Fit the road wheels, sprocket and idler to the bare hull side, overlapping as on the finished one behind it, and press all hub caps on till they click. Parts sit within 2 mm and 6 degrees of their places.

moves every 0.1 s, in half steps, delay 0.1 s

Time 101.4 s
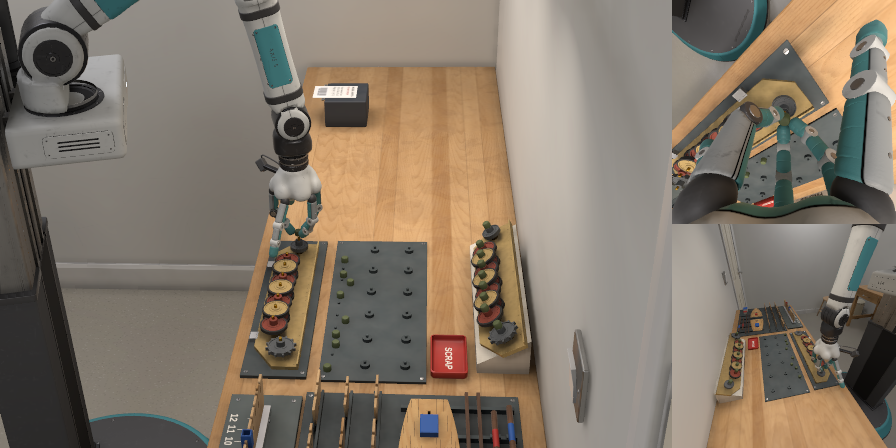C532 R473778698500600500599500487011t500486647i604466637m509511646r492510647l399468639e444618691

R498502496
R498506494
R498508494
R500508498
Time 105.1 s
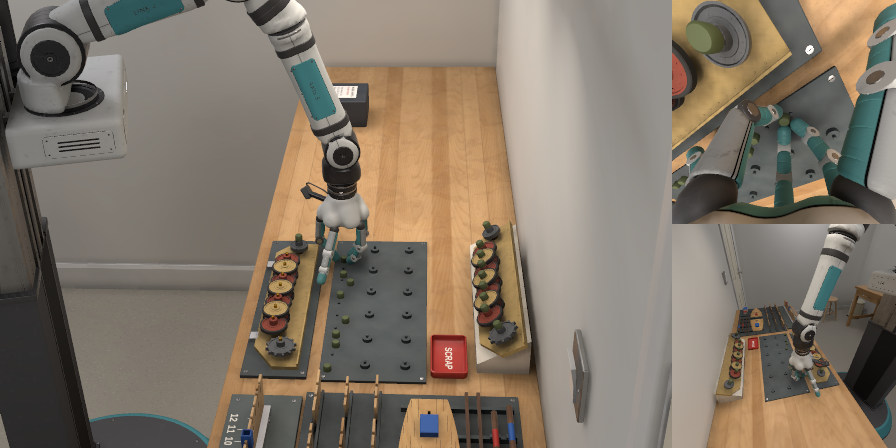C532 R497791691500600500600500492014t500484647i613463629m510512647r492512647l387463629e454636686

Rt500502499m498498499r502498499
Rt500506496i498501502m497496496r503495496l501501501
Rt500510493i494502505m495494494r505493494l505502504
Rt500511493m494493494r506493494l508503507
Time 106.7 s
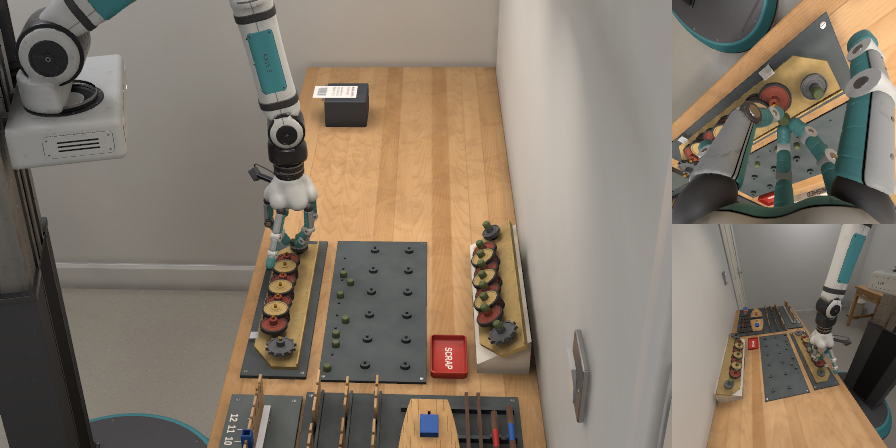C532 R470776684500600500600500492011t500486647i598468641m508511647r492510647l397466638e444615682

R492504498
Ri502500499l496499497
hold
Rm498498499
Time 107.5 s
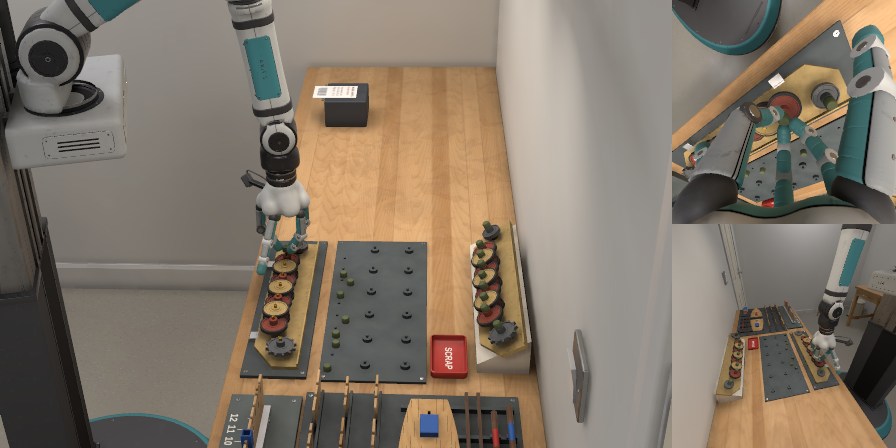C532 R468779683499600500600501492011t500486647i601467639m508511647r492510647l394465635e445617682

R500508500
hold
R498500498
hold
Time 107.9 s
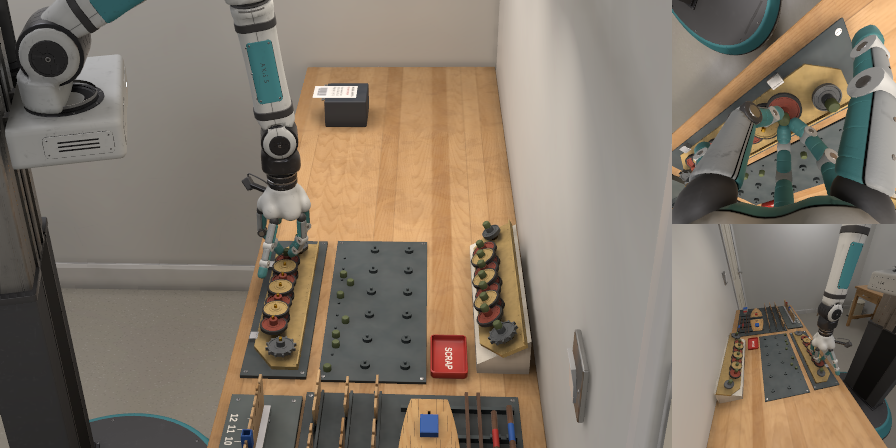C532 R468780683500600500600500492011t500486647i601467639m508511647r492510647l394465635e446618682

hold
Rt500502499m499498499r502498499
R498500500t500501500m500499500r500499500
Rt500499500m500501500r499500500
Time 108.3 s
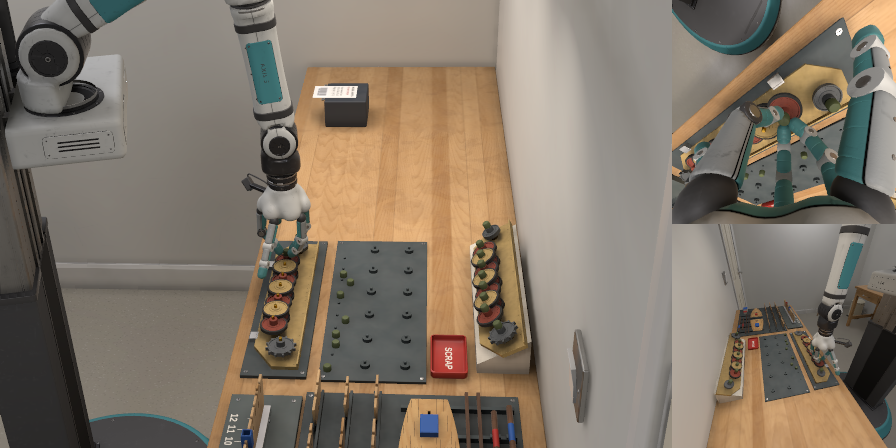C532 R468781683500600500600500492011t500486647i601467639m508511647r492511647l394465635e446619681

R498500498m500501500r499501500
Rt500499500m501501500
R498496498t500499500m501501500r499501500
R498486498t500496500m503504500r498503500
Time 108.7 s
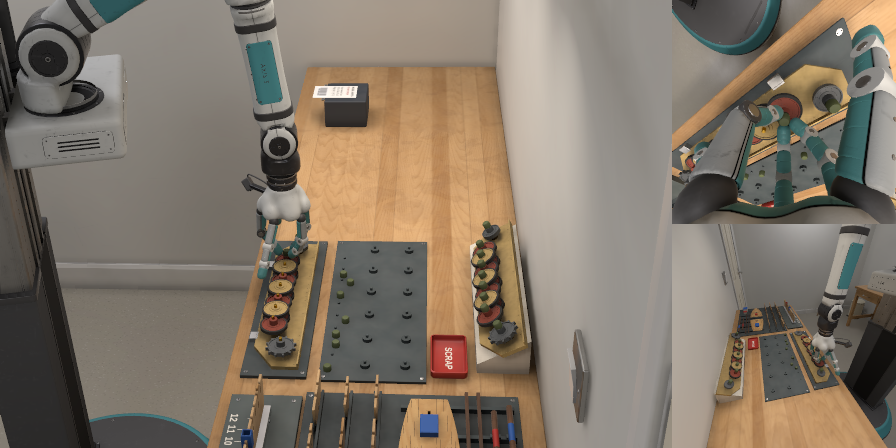C532 R468781683500600500600500492014t500485647i601467639m509512647r491512647l394465635e446619682

R500476498t500492500i505498496m504506500r495507500l497499497
R510478494t500492500i508497494m505507500r495508500l495499496
R524484487i509497493l496499496
R546494479i507498494r498503500
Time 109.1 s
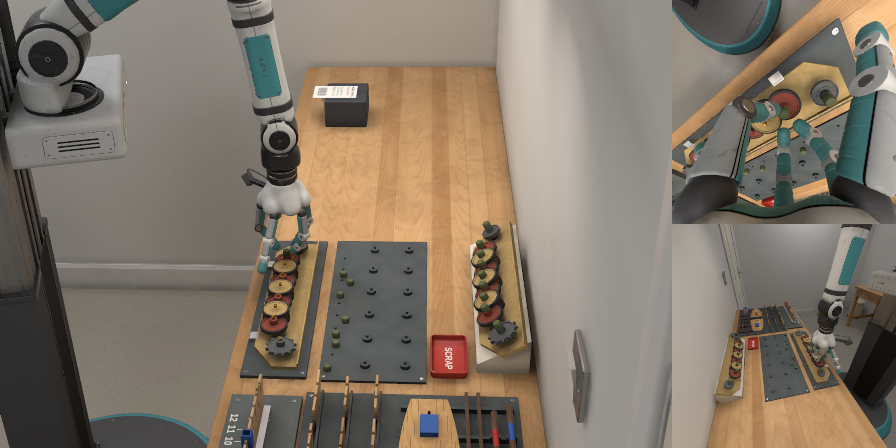C532 R469777683500600500600500492026t500478647i604466636m512517647r488517647l393465635e444616681

R567498470i505499496l496499496
R577500466i503499497l493498494
R581502464
R577520464
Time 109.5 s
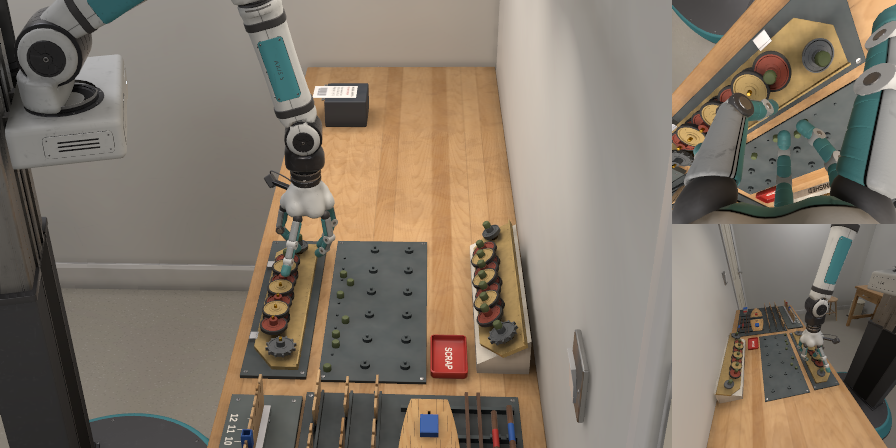C532 R482777677499600500600501492033t500475647i613464629m515520647r486520647l392465634e446619677

R573538466l497499497
R553542477i502499498
R534534485i502499498
R514520492
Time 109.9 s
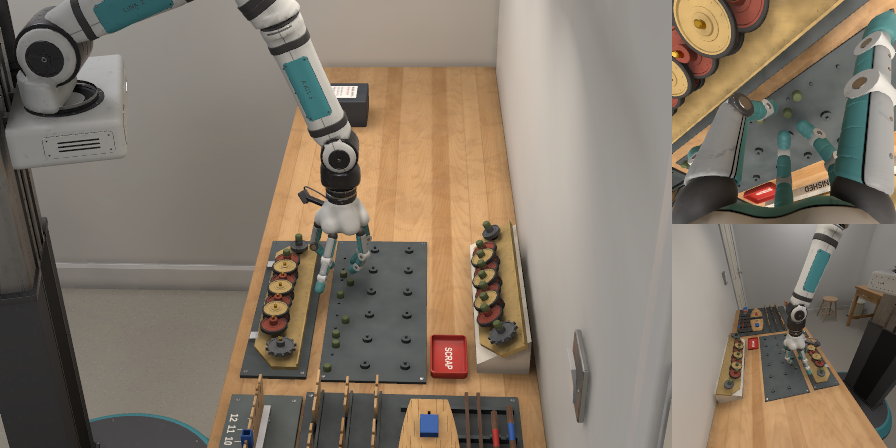C532 R497783671499600500600501492033t500475647i608465633m515520647r486520647l388464630e452630673

R502508498i504499496
R498502500
R498500500i503499498
hold
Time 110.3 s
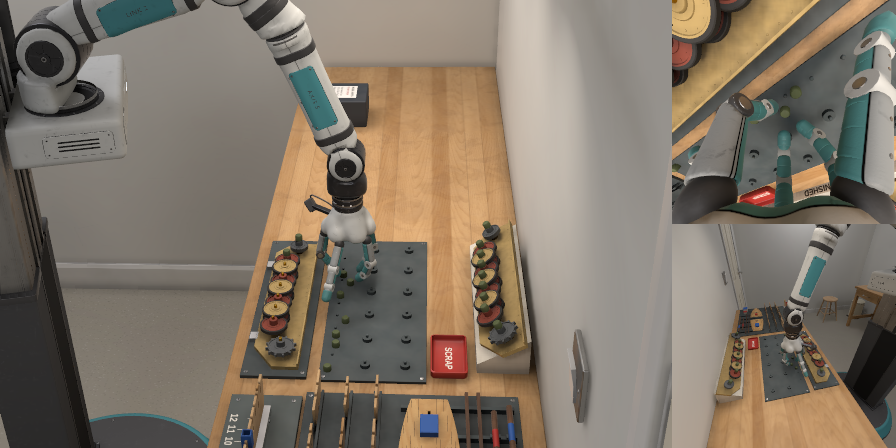C532 R499787670499600500600501492033t500475647i608465633m515520647r486520647l388464630e453633672

Ri504499496
Ri503499497
hold
R498498500
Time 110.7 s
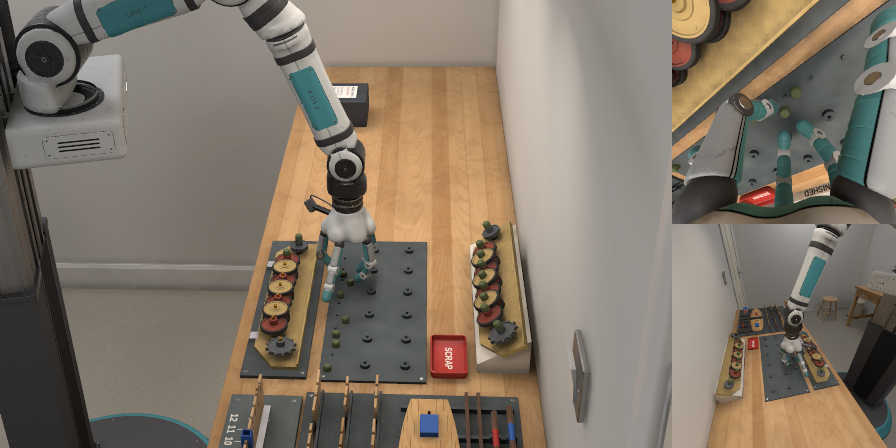C532 R499787670500600500600500492033t500475647i612464630m515520647r486520647l388464630e453633672

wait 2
R498510502t500502500m498498500r501498500l499499499
R498522502t500506500m496495500r503495500
R498522500
R498512500t500506500m496495500r504495500
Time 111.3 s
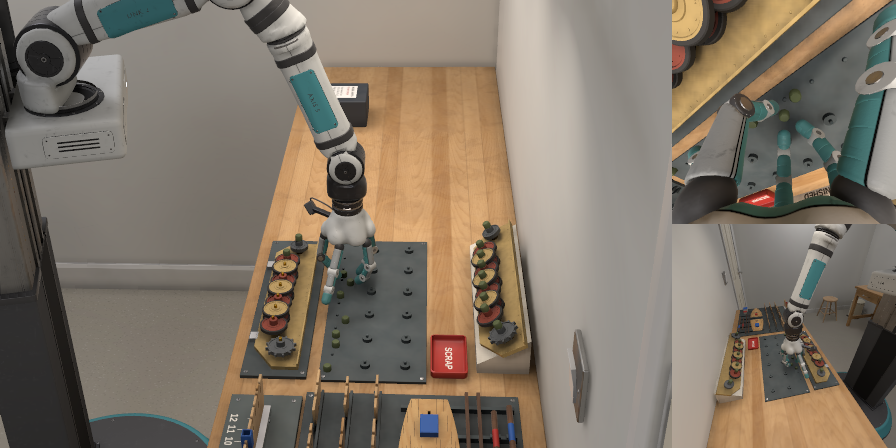C532 R499789670499600500600501492029t500477647i612464629m513518647r487518647l388464630e454635673

R498506498t500506499m496495499r504495499
R500504498t500506499m496495499r504495499
Rt500505500m496495500r504495500
R498500500t500504500m497496500r503496500
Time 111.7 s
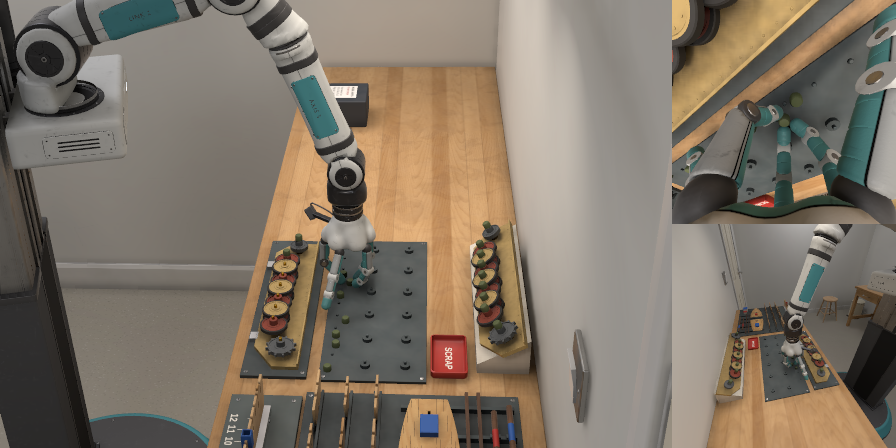C532 R499791670500600500600500492014t500485646i612464629m509512647r491512647l387463629e455637672

Rt500502499m499499499r501499499
Rt500506496i497501503m497496496r503496496l502501502
Rt500509493i494502505m495493494r505494494l505502505
Rt500509494l507503506
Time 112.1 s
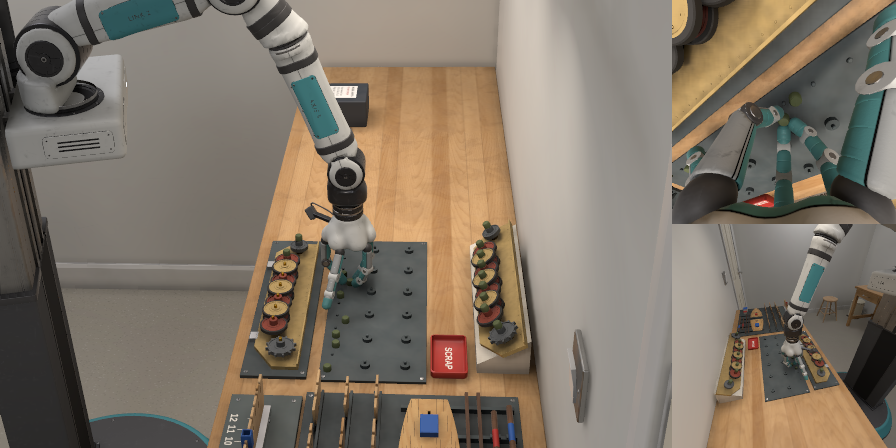C532 R500791670500600500600500492011t500486647i612464630m508511647r492511647l388463630e455637673

R498496500t500507495i494502505m496495496r504495496l507502506
R498484498t500506497i494502505m497496497r503496497l506502505
R494466498t500504498i494502505m498497498r502497498l506502505
R478440503i494502504r502497499l504501503
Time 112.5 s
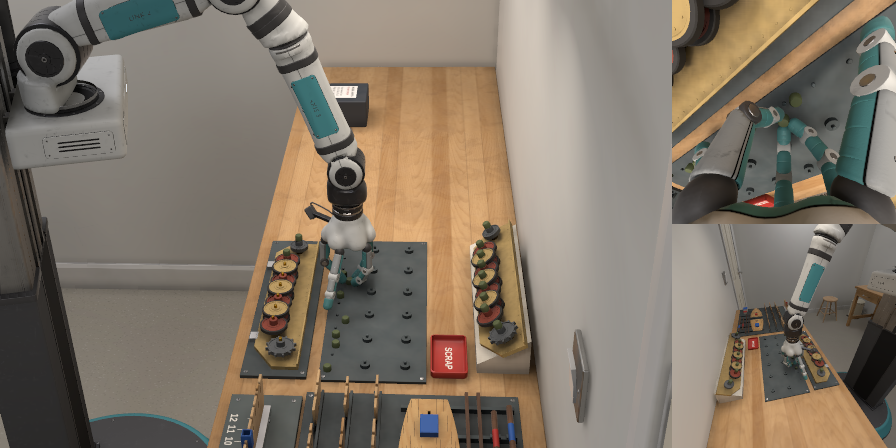C532 R499790670500600500600500492010t500487645i605466636m508511646r492511646l395466636e454636673

R454426505t500504498i495502503m499498499r502498499
R424438510t500503498i497501502l499500499
R400464512t500503499i497501501r502498499l498499498
R392484512i499500501
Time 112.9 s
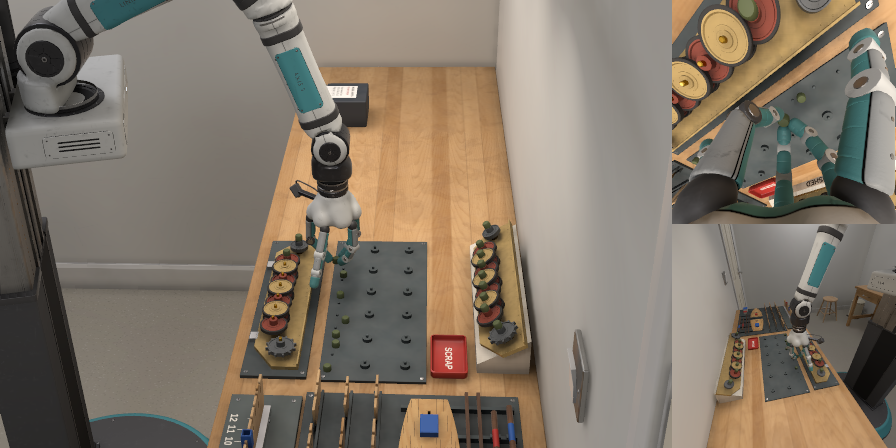C532 R490777672500600500600500492011t500486646i599468640m508511646r492511646l399467639e448622673

R400496512i500500499r501498499l500500499
R424508510i502499499m499498499l502501501
R450516505l503501502
R476512501i502499499m499499499l501501501
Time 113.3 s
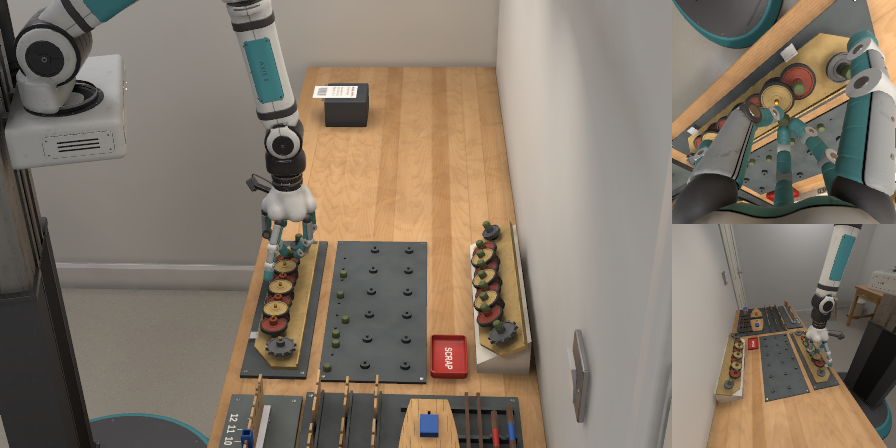C532 R470776674500600500600500492012t500486646i598468640m508511646r492511646l399467638e444615675

R490504500
Ri501500499
Ri502500499l499499500
hold
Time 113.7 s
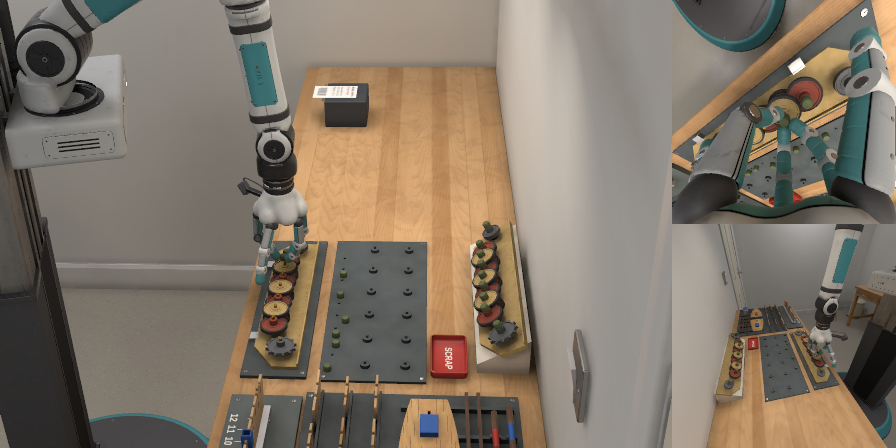C532 R467778675500600500600500492012t500486646i600468640m508511646r492511646l400468639e444616675

R500502498
R500506498l497499497
R500508498
R498508498
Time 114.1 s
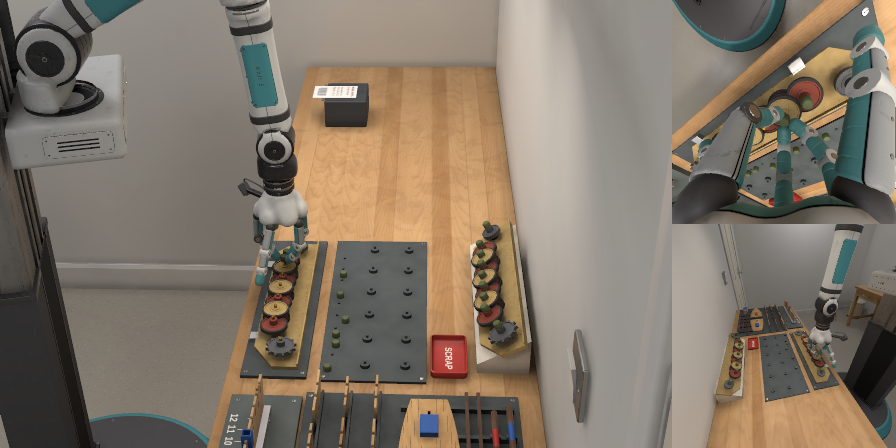C532 R467779675500600500600500492012t500486646i602467639m508511646r492511646l398467638e445617675

R498508498
hold
hold
Ri500499499l494498496
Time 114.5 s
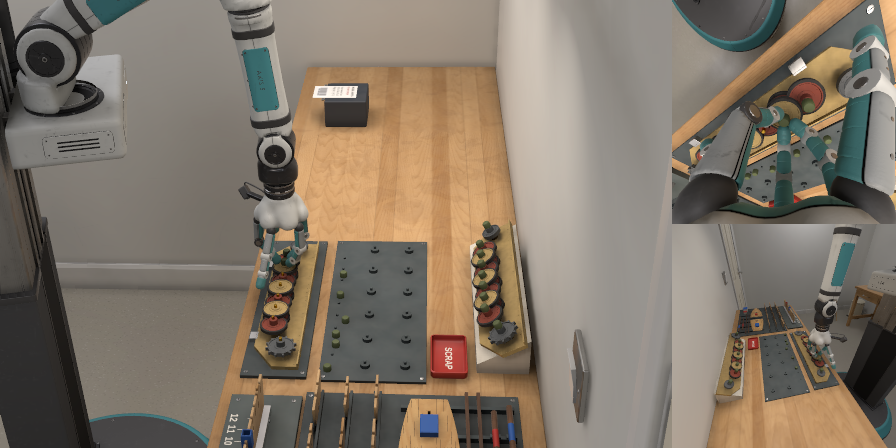C532 R467781674500600500600500492012t500486646i601467639m508512646r492511646l399467639e446618675

hold
Rt500501499m499499500l497499498
R498500500t500501500i501500500m500499500r500499500l503501502
Rt500499500m500501500r500501500
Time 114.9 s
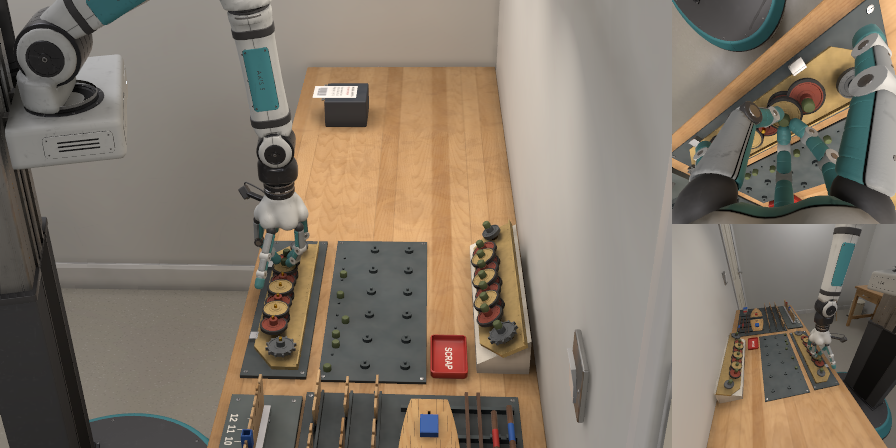C532 R467781674500600500600500492012t500486646i601467638m508512646r492511646l395466636e446618675

Ri500501501m501501500r499501500l504501503
Rt500499500l504501503
Rt500498500m501501500r499501500
R498494498t500496500m503503500r498503500l501500501
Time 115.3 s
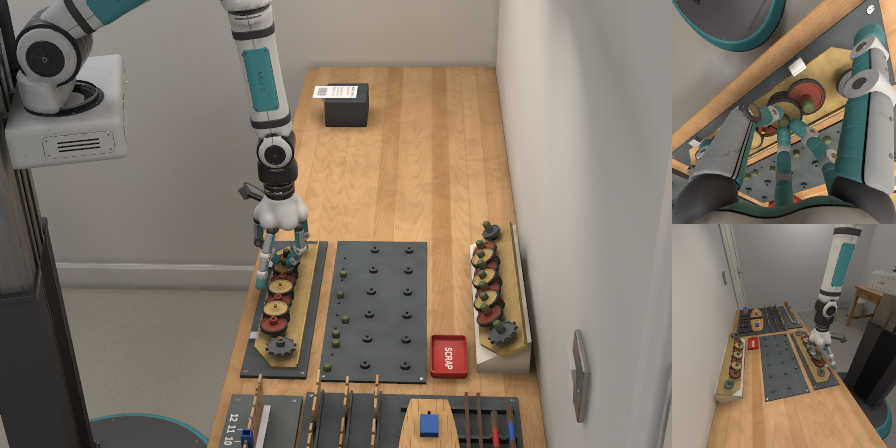C532 R467781675500600500600500492015t500485646i602467638m509513646r491513647l399467639e446618675

R498482498t500492500i505498496m505507500r496506500l493498495
R504474500t500492500i507497494r495506500
R520480502i507497494l495499496
R544490503i507498494r498503500l492498493
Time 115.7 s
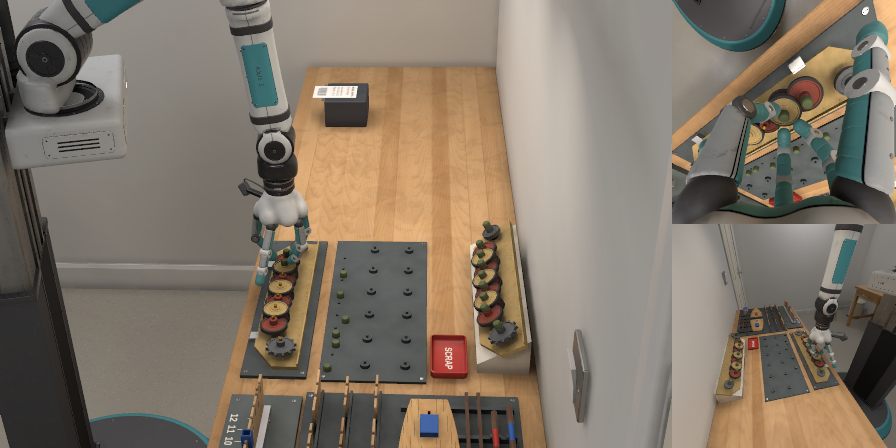C532 R467778675500600500600500492027t500478646i605466636m513517646r488517646l397466638e444616675

R570496506
R588506508i504499497l492497493
R594526508
R584540508l494498494
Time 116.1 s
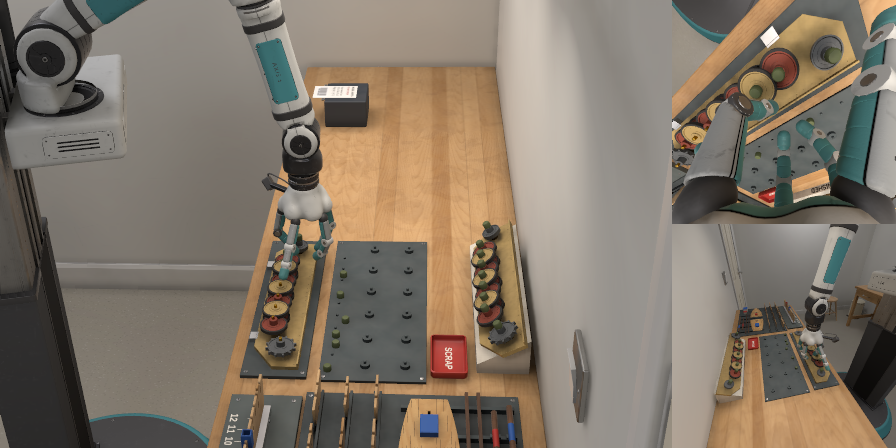C532 R481777676499600500600501492032t500476646i612464630m514520647r486520646l393465634e446619676

R560542507i501499499l497499497
R534532503
R512516500l497499497
R502504498i501500499
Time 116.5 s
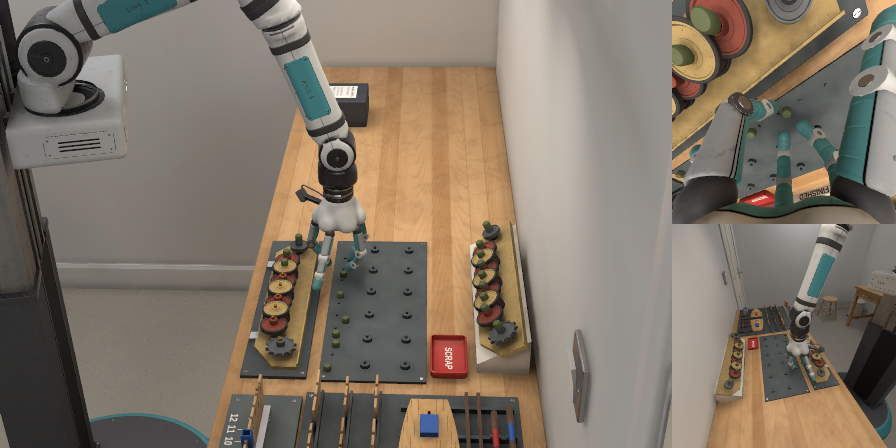C532 R495786678499600500600501492033t500475646i612463630m514520647r486520647l390464631e452631677

hold
hold
R500512500t500501500m499499500r501499500l498500498
R500522500t500504500m497496500r503497500
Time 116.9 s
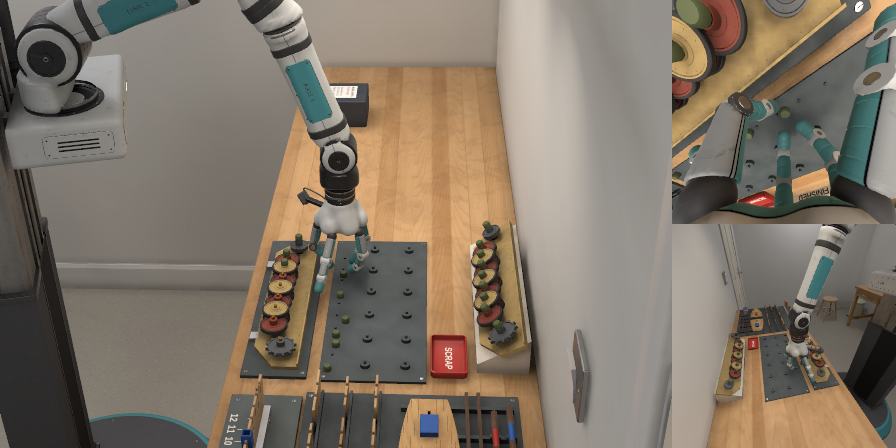C532 R496787677500600500600500492033t500475646i613463629m514520647r486520647l389464631e453632677

R498520500t500505500r503496500
R498512500t500505500m497496500r503496500
R498506500t500505500m497496500r503496500
R498506500t500505500m497496500r503496500
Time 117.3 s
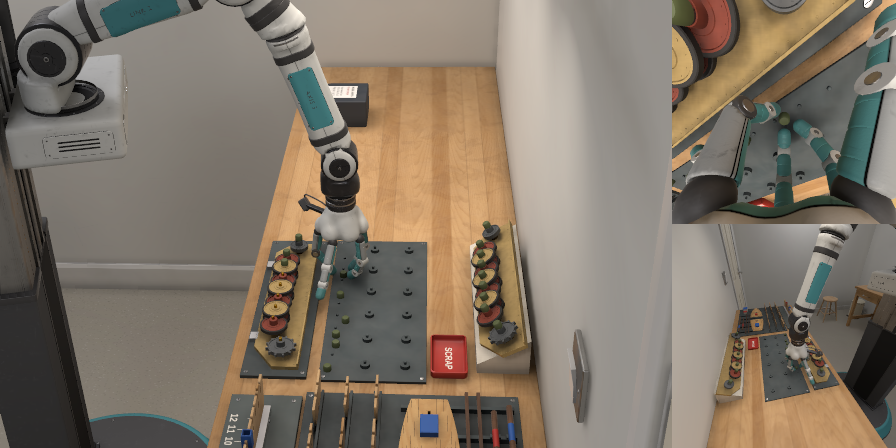C532 R496791678499600500600501492024t500480647i613463629m512516647r488517647l390465632e454635677

Rt500505500m497496500r503496500
R498500498t500505500m497496500r503496500
Rt500505500m497496500r503496500
Rt500500499m497496500r500499500
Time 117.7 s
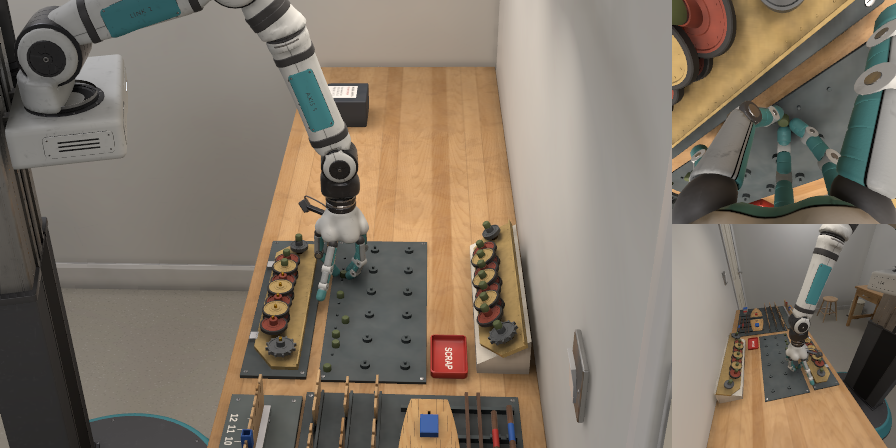C532 R496791678500600500600500492013t500486647i613463629m509512647r491512647l390465632e454636677

Rt500503498i499500501m498498498r502497498
Rt500507496i496501503m496495496r504495496l500499499
R496500498t500511495i494502505m496494495r505493495l503501503
R496484498t500508496i494502505m497496497r504495497l506501505
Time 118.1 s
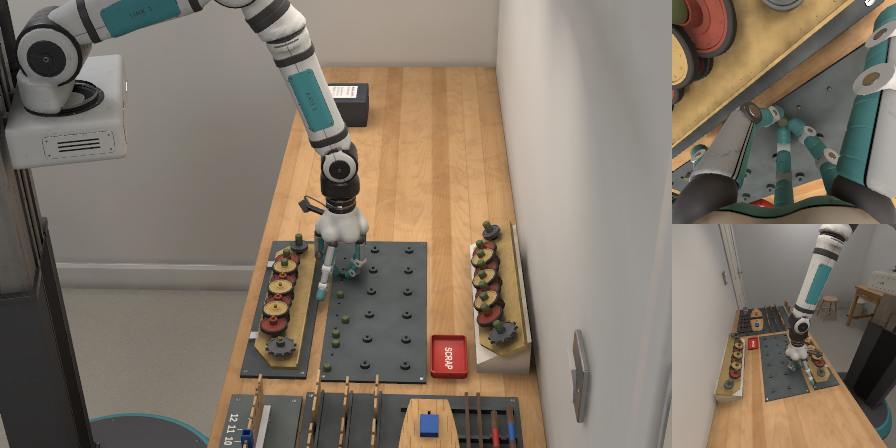C532 R496791678500600500600500492011t500486647i612464630m508510647r492511647l391465632e454636677

R494466498t500506496i494502505r503495497l505502504
R480440492t500505497i494502505m498497498r502496498
R460426483t500504498i494502505
R431438472i494502504m498498498r502497498l501500501
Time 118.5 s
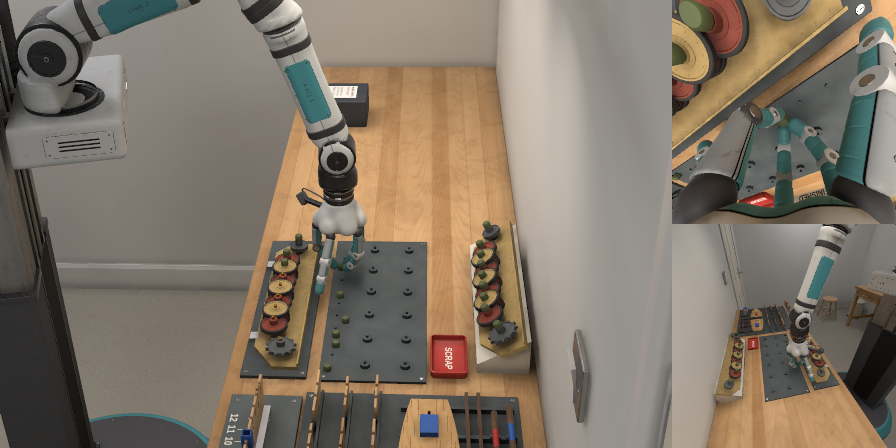C532 R494785677500600500600500492011t500487646i604466636m508510646r492511647l397467638e452629677

R409464462i497501502
R401484458t500504498i499500500m498498499
R407496462i499500500l498499498
R429508472m499498499l497499498
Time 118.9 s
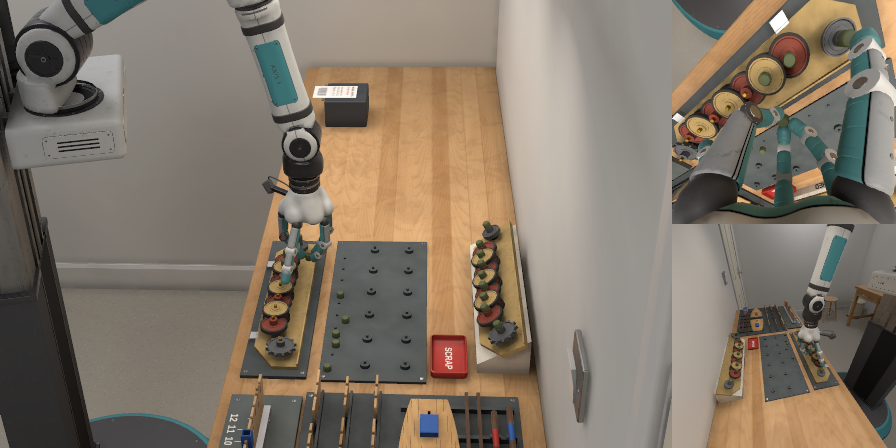C532 R477776670500600500600500492011t500486647i599468640m508511646r492512647l398467638e444616672

R456516481i501500500r501497498
R478512491l500500499
Ri502500499l500500499
Ri501500499l501500500
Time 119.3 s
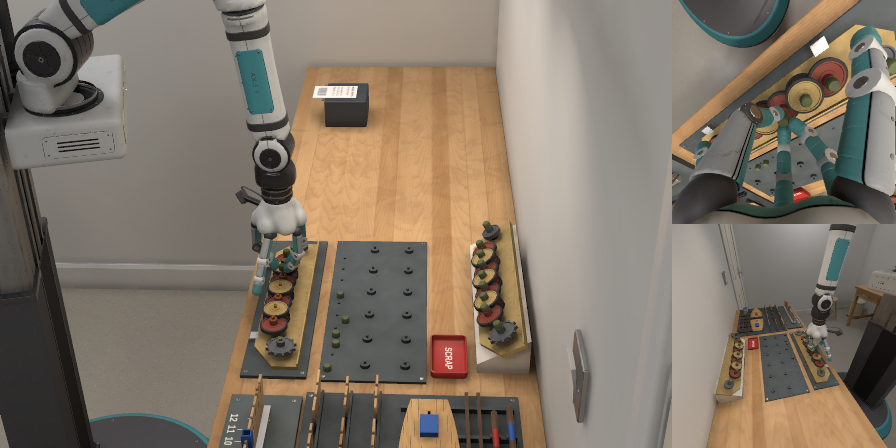C532 R466778665500600500600500492011t500486647i600467639m508511646r492512646l396466636e444616668

Rr502497499l502501502
hold
R500502500l502501502
R498506500
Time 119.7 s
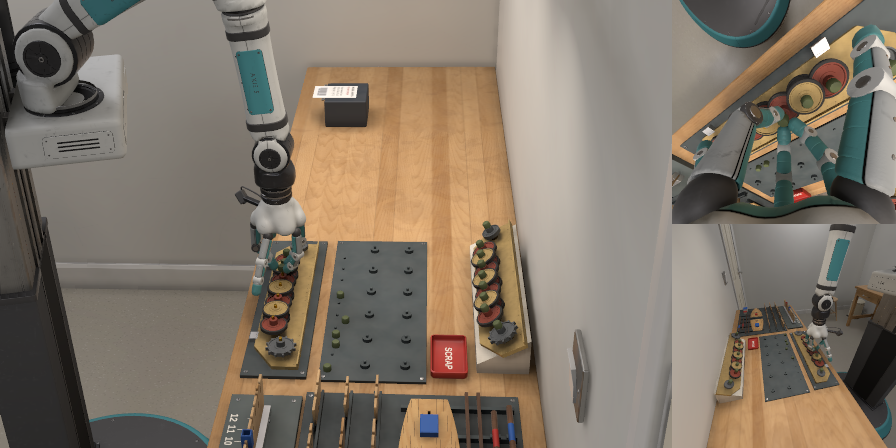C532 R466778666500600500600500492011t500486647i601467639m508511646r492512647l397467638e444616668

R498508500
R498508500
R498508500
hold
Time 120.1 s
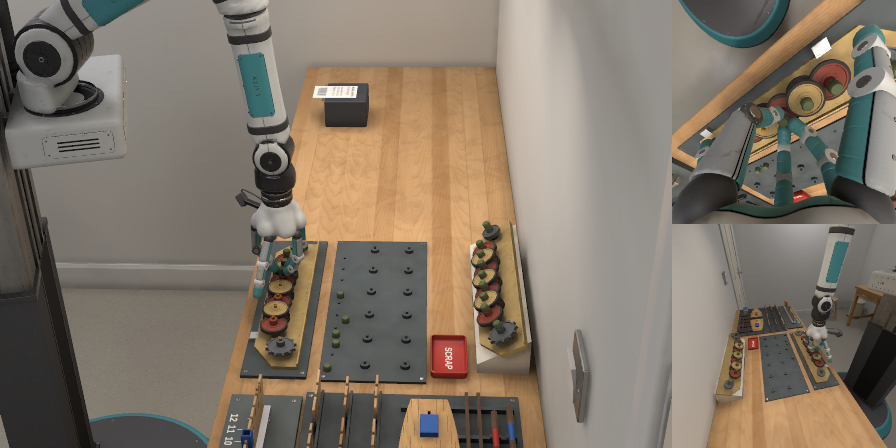C532 R466780666500600500600500492011t500486647i601467638m508511646r492512647l398467638e445618668

hold
hold
R498500500t500502499m499499500r501498499
Rt500501500m499500500r500499500
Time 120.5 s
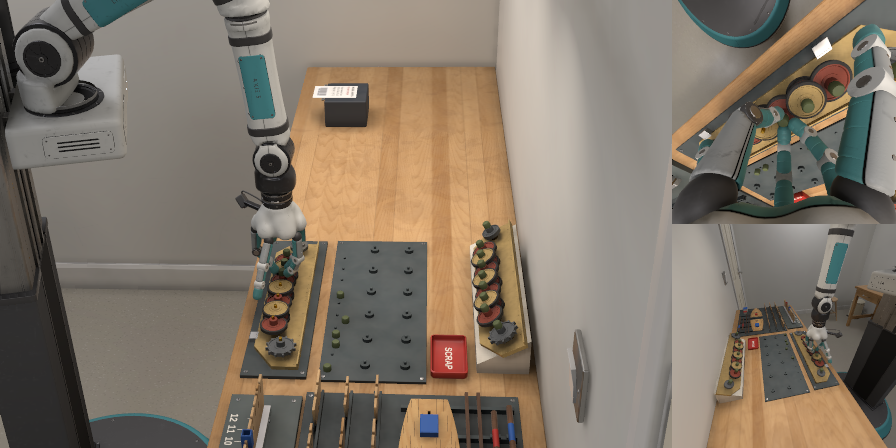C532 R466781666500600500600500492011t500487647i601467638m508511646r492512647l398467638e445618668

R498500498t500499500m501500500r500501500
Rm501500500r500501500
Rt500499500m501501500r499501500
R498498500t500498500r499501500
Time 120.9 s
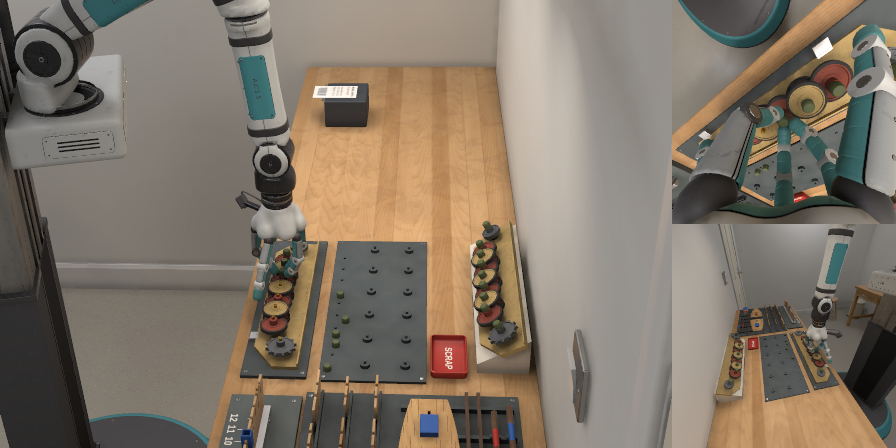C532 R466781666500600500600500492013t500486647i601467638m509511647r491513647l398467638e445618668

R498486500t500496500m502504500r497503500
R502474500t500492500i505498496m504506500r496506500l495498496
R514476496t500492500i508497494m505507500r495506500l492497494
R534486491i509497493l491497493
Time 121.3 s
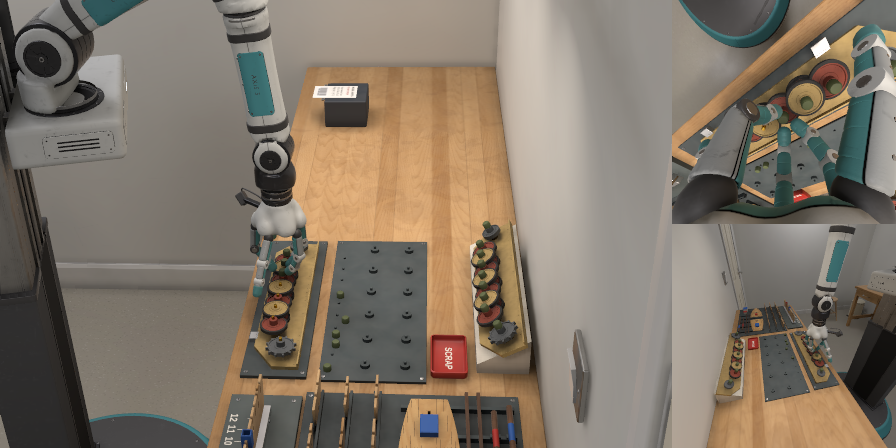C532 R466778666500600500600500492021t500481647i602467638m510514647r489515647l398467638e444616668

R562496485i507498494l493498494
R584502480
R592520478
R586538480i502499499l498499498
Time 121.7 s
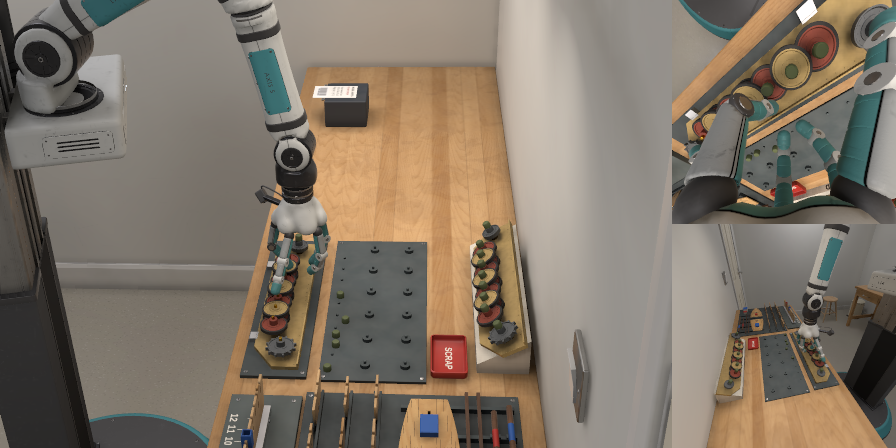C532 R479777663499600500600501492032t500476647i611464631m514519647r486520647l389464631e445618667

R564542485
R540536489
R518520494
R504508498i501500499
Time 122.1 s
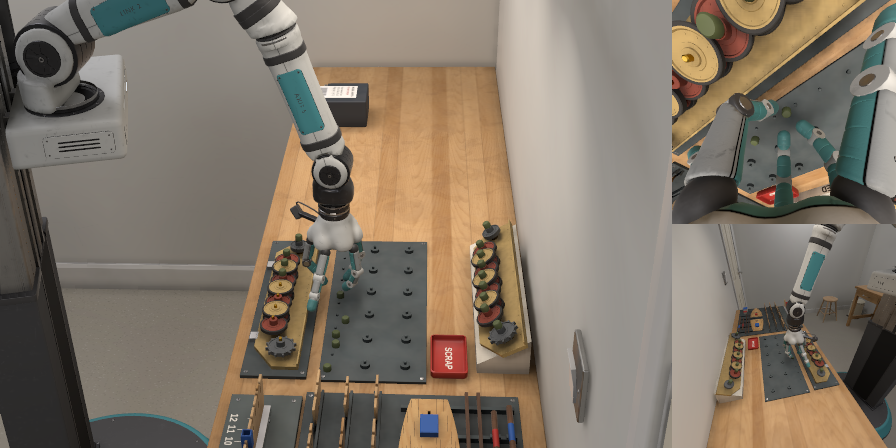C532 R494785660499600500600501492032t500476647i612463630m514519647r485520647l388463630e451630665

hold
hold
hold
R498510502t500504500m498497500r503496500
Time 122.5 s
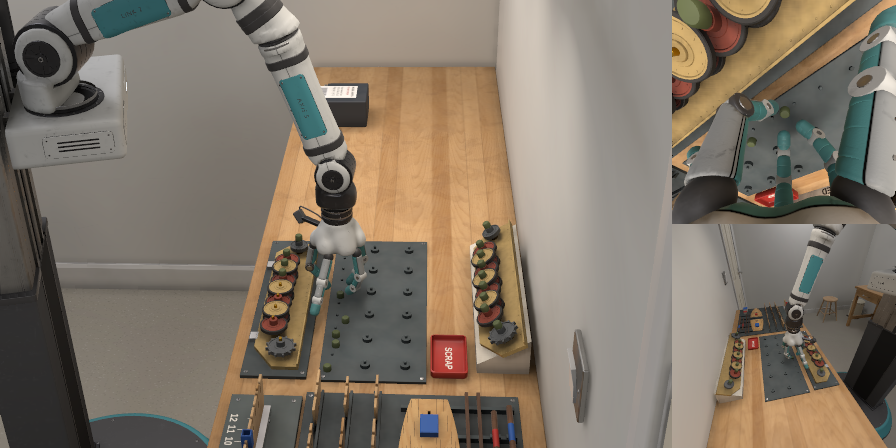C532 R494787659499600500600500492032t500476647i611464631m514519647r485520647l388463630e452632665

R498522502t500506500m497495500r504495500
R498520502m497495500
R498514500t500506499m496495499r504494499
R500506498t500506499m496495499r504494499
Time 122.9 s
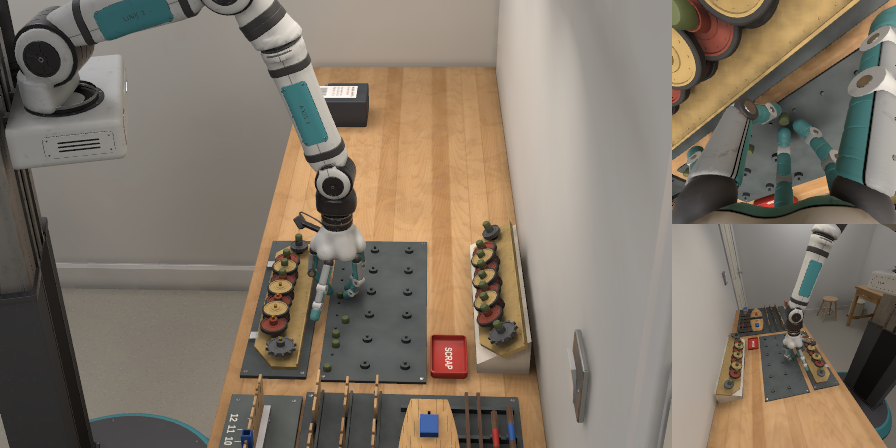C532 R494790660499600500600501492023t500481647i611464631m512516647r488516647l388463630e453635665

R498504498t500505500m496496500
R498502500t500504500m497496500r503496500
Rt500499500m497496500r501500500
Rt500503498i501500499m498498498r502498498
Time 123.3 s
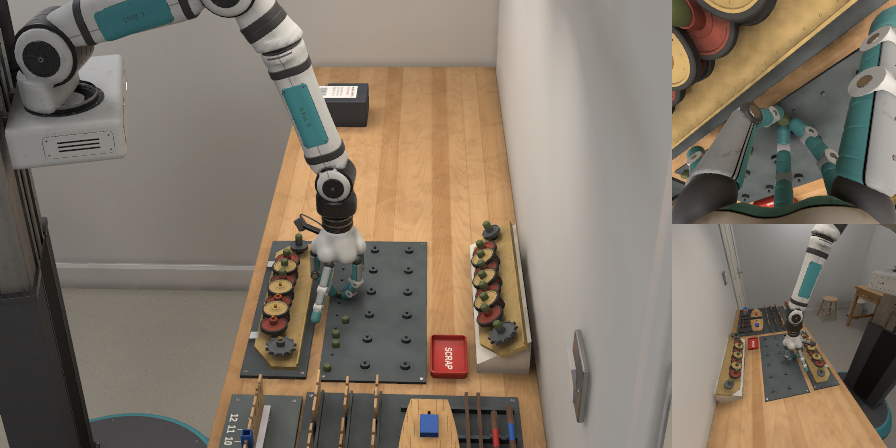C532 R495791660500600500600500492012t500486647i611464631m508511647r491511647l388463630e454636665

Rt500507496i499500501m497496496r504495496l502501502
Rt500511494i495501504m496494495r506493495l506502505
Ri493502506l508503507
R498496500t500508496i493502506m496495497r505494496l508503507
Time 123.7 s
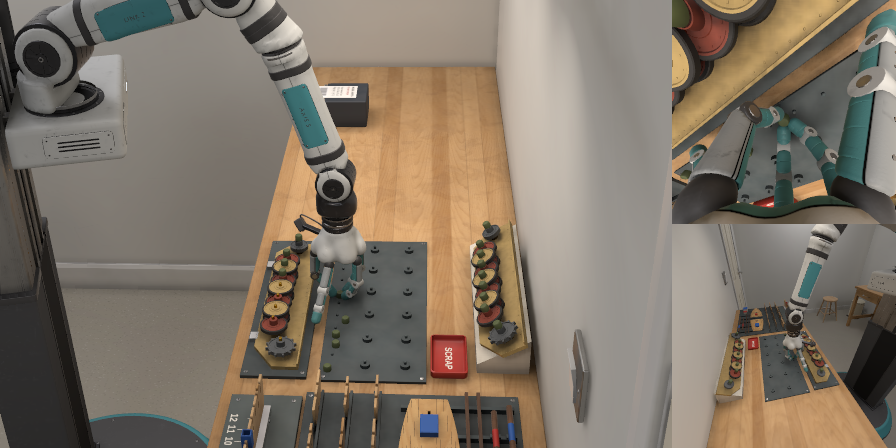C532 R494792660500600500600500492010t500487646i608465634m508511646r492510646l392465633e454636665

R498484500t500506497i494502505m497496497r503495497l505502504
R496466498t500505498m498497498r503496498
R482440496t500504498r502496498
R462426495m498498499r502497498
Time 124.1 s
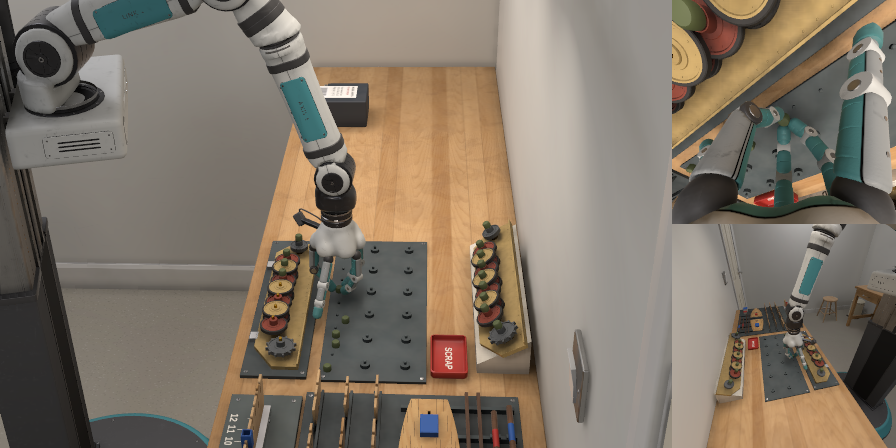C532 R494787660500600500600500492011t500486646i602467639m508511646r492511646l399467639e452633665

R434438492t500504498i501500499l499499499
R412462490i502499498l498499498
R404484490t500503498i503499498m499498499r502497499l497499498
R410498490i505499496l499500499
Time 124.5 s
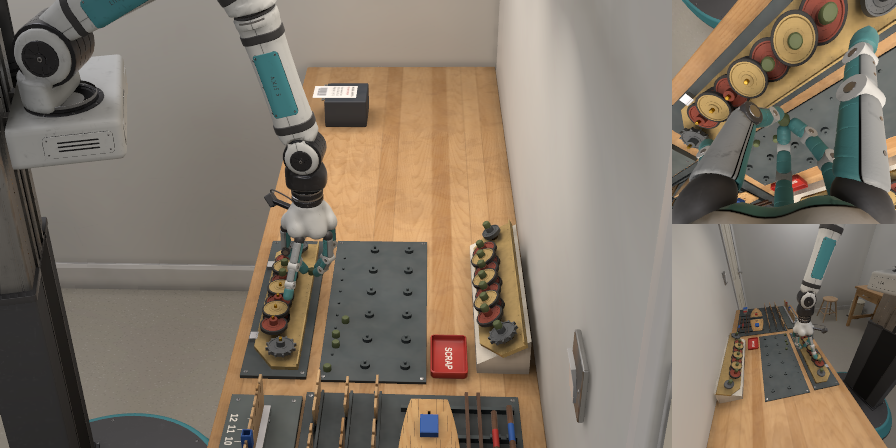C532 R479776658500600500600500492011t500486646i600467640m508511646r492511646l398467638e445618664

R432508492
R456516495l500500499
R476512497i504498496l501500500
Ri505498496l502501501
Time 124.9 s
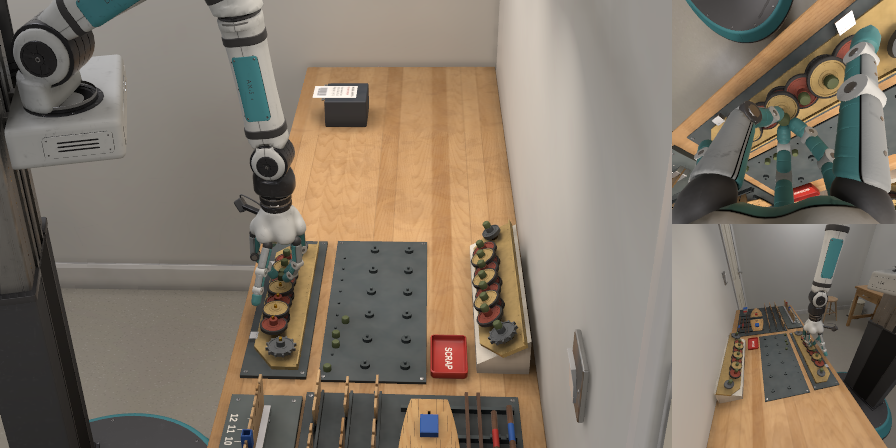C532 R466778657500600500600500492011t500486646i601468639m508511646r492511647l398467638e443616662

hold
Rl501500501
R500500500
R500502498
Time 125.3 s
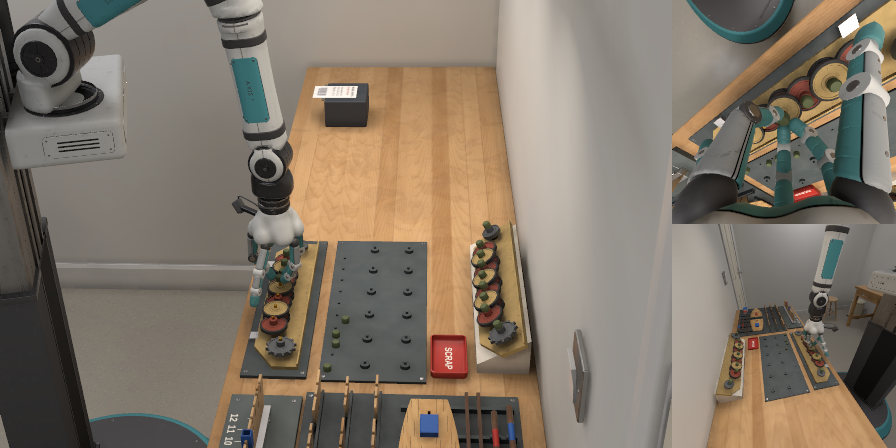C532 R465778656500600500600500492011t500486646i603467638m508511646r492511647l399467638e443616661

R498506498
R498508498
R498508500
R500508500
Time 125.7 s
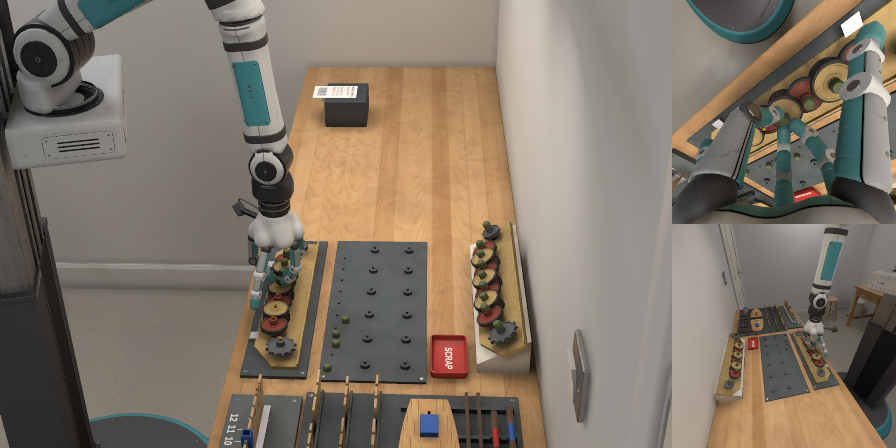C532 R466780656500600500600500492011t500486646i603466638m508511646r492511647l399467639e444617661

hold
hold
hold
Rt500502499i502499498m499499499r501498498
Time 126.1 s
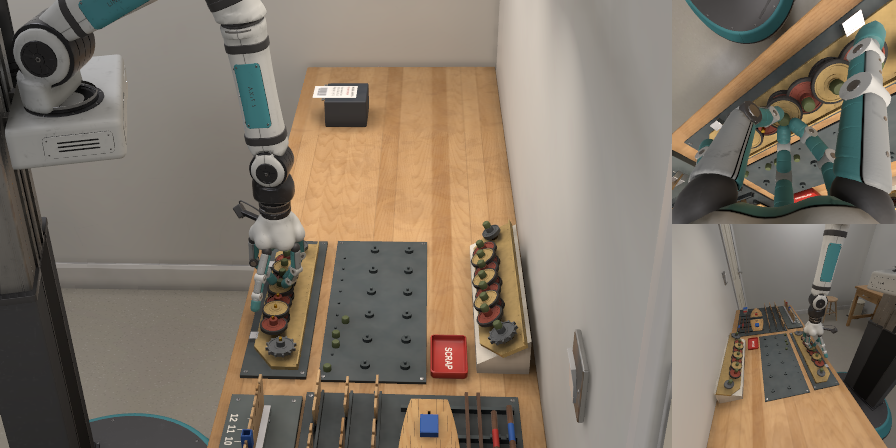C532 R466781656500600500600500492011t500486646i603466638m508511646r492511647l399467639e444619661

R498500498t500501500i501500500m499500500r500499500
Rt500499500m500501500r500501500
R498500500m501501500r499501500
Rt500499500r499501500
